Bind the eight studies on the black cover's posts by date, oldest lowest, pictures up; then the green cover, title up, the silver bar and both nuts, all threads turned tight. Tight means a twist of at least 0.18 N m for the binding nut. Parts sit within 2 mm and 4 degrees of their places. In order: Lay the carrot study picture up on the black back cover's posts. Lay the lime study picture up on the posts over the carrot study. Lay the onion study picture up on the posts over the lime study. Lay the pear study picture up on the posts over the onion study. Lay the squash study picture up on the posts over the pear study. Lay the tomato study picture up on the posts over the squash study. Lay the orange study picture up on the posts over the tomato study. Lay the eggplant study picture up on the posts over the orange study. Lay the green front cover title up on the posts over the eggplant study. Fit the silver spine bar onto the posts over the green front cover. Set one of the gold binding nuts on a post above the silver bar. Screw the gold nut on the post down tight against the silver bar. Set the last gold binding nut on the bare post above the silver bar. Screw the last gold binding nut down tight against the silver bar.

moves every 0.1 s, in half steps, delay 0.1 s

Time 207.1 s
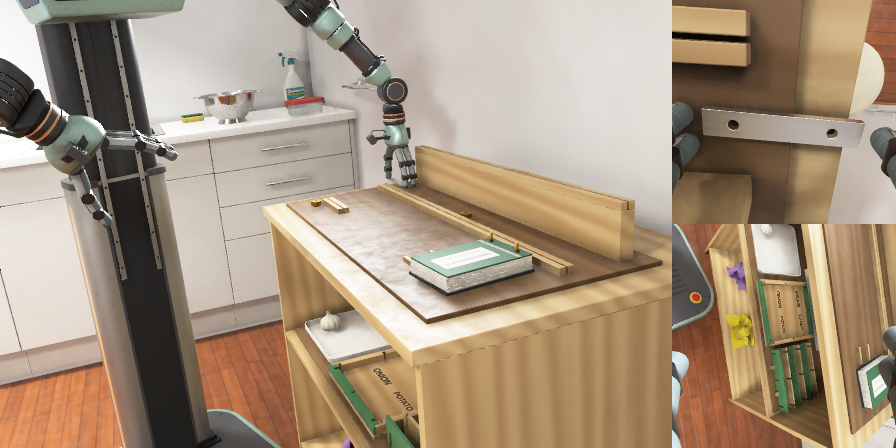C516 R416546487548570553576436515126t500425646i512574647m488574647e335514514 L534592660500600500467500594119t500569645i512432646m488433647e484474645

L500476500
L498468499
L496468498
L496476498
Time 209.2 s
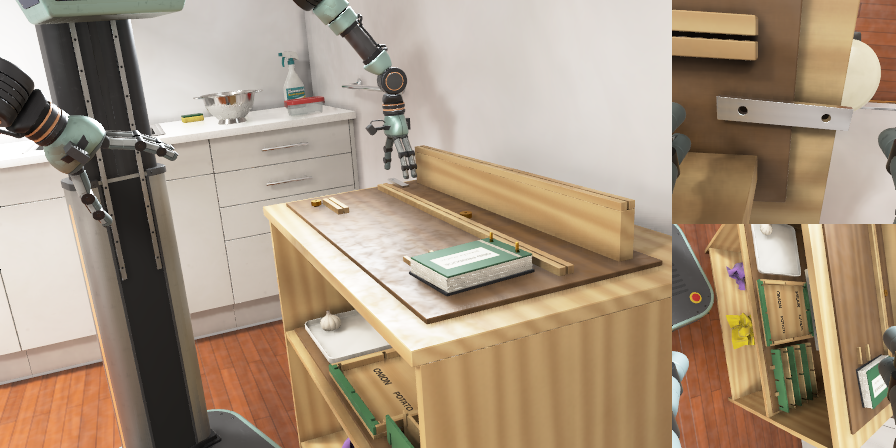C516 R416546487548570553576436515126t500425646i512574647m488574647e335514514 L535586660500600500467500594126t500575645i512426646m488426646e487464648

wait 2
L492500503500484500500t500490500i500510500m500509500
L484502506499466497500t500487500i500513500m500512500
L476502510497448497500t500488500i500512500m500512500
L473502513497438497500t500491500i500512500m500511500
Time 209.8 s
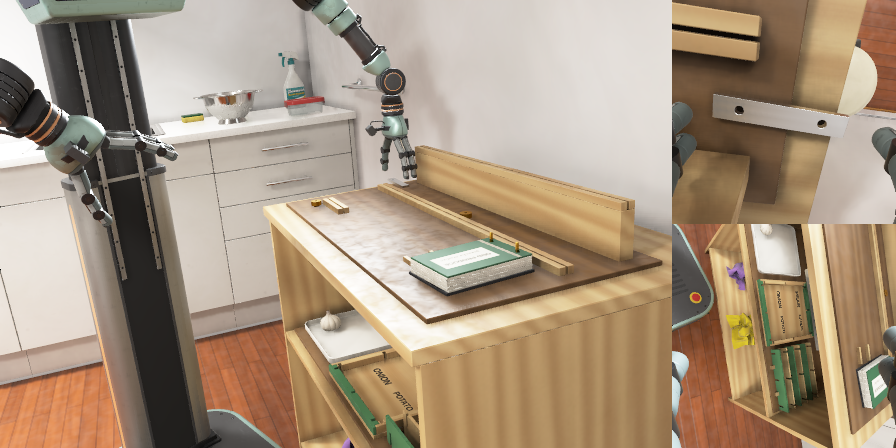C516 R416546487548570553576436515126t500425646i512574647m488574647e335514514 L533586661501600499452501588111t500564645i512437647m488436647e486463649

L475504513497434497500t500494500i500512500m500511500
L479504513497432497500t500494500i500513500m500511500
L486502513496430498500t500495500i500512499m500511500
L491502511496432500500t500494500i500512494m500511497
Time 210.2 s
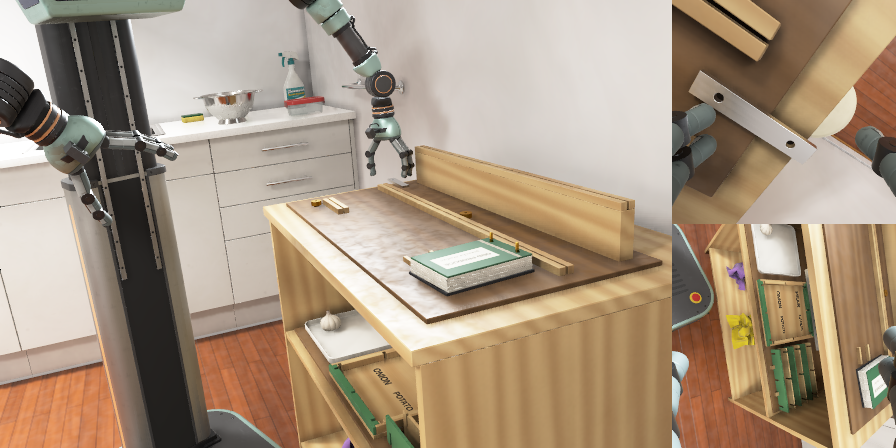C516 R416546487548570553576436515126t500425646i512574647m488574647e335514514 L528587664504600498416504554090t500556646i512450646m488448647e484463650

L500502506497432501500t500493500i500513489m500511493
L506500502499432502500t500491500i500513486m500512487
L517500496500432504500t500491497i500511490m500512487
L525500487501436507500t500491493i500510494m500511490
